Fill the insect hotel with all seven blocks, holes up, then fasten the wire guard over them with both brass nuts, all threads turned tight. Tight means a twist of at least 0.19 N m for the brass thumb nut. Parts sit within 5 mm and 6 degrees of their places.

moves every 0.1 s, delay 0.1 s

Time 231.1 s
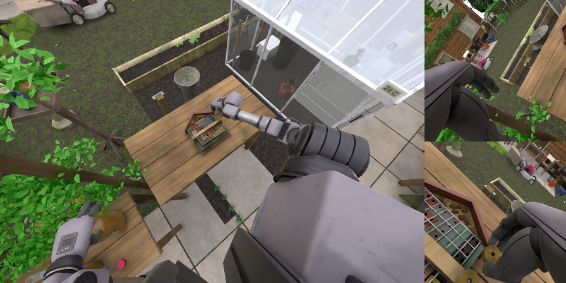C569 R509704376500600500421500561023t514527624i522564625m505564625r488543556l472540551e586638308 L411634230471594518518524405072t515496624i524410626m505410625r489460566l473462559e479650175 E440569

R475498474499482501500
R475499473499482501500
R475499473499482500500
R475498473500482500500
R475498473500481500500
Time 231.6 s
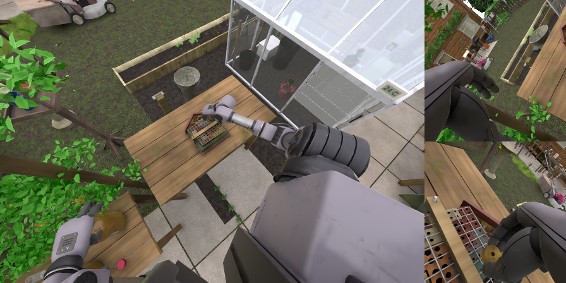C569 R497704363500600499406501535023t514527624i522564625m505564625r488543556l472540551e581641305 L410634230471594518518524405072t515496624i524410626m505410625r489460566l473462559e479650175 E440569

R474498472499481500500
R474498472499482501500
R474498473499482501500
R475499473499482500500
R476499474499482500500
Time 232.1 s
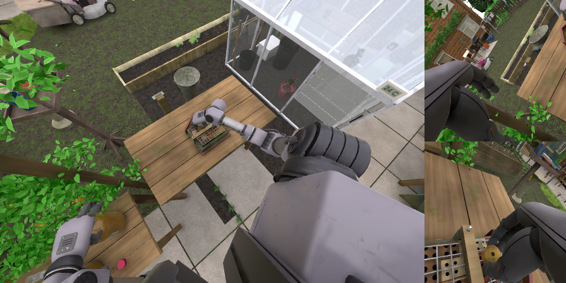C569 R482703347500600498400500499023t514527624i522564625m505564625r488543556l472540551e567647299 L411634230471594518518524405072t515496624i524410626m505410625r489460566l473462559e479650175 E440569

R479499477499484500500
R483499482500488500500
R490499490500493500500
hold
hold
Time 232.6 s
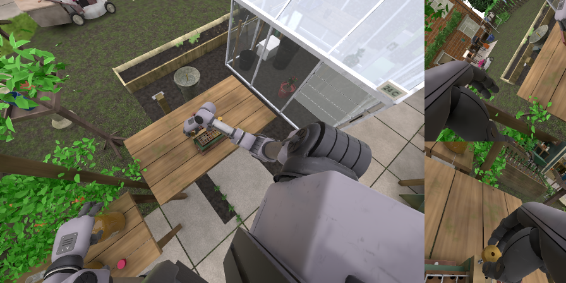C569 R474702338500600498403500477023t514527624i522564625m505564625r488543556l472540551e559649296 L410634230471594518518524405072t515496624i524410626m505410625r489460566l473462559e479650175 E440569

hold
hold
Rt503514496i499490497m500496499l500501499
R501500501
hold
